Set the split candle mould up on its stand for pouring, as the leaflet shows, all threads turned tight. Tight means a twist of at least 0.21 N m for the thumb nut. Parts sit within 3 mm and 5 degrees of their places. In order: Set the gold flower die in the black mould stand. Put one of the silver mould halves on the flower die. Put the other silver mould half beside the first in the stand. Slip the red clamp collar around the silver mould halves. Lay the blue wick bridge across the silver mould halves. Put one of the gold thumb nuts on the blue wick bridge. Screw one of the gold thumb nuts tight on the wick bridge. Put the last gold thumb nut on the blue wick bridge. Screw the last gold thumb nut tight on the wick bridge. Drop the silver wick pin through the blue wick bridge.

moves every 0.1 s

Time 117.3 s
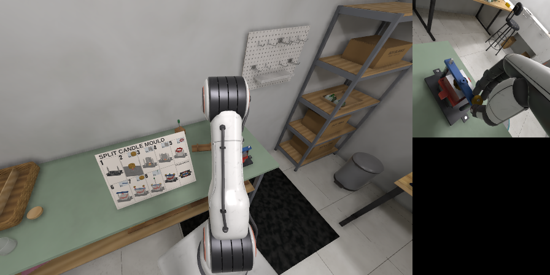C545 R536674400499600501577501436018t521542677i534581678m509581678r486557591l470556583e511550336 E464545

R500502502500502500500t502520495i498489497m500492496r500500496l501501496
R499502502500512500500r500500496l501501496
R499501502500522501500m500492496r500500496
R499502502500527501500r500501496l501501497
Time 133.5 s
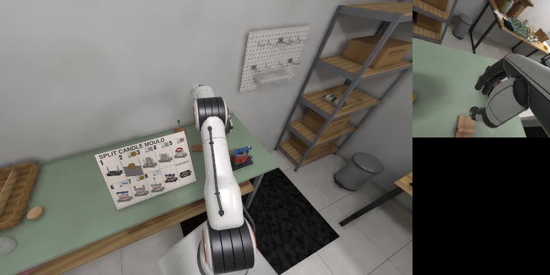C545 R523676451499600497599501488042t521535677i534598678m509598678r486557594l469555585e503577357 E464545

R486523558503461500500
R486523555503462500500
R488522547503467500500
R490520538503474501500
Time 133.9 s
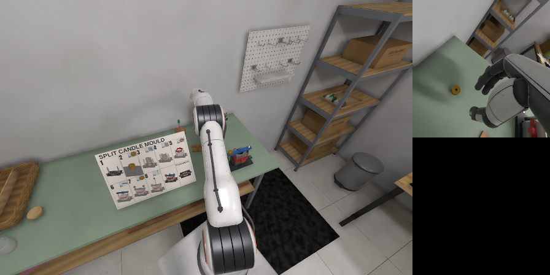C545 R518685473501600497591501542042t521535677i534598678m509598678r486557594l469555585e502587361 E464545

R492516528503482501500
R495513518503490501500
R497508510503496501500
hold
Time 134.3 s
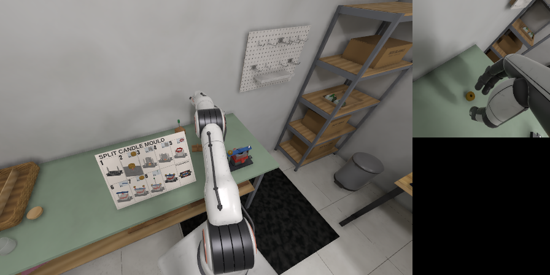C545 R516690480500600499582501558042t521535677i534598678m509598678r486557594l469555585e503591363 E464545

R500503503501500500500
hold
R500503502
R501503503
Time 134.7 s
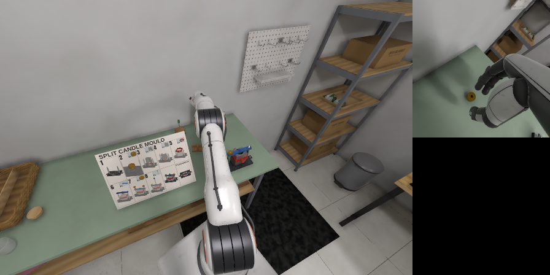C545 R516690480500600500582500558042t521535677i534598678m509598678r486557594l469555585e503591363 E464545

R505510508
R510519513
R510526513
R506526510
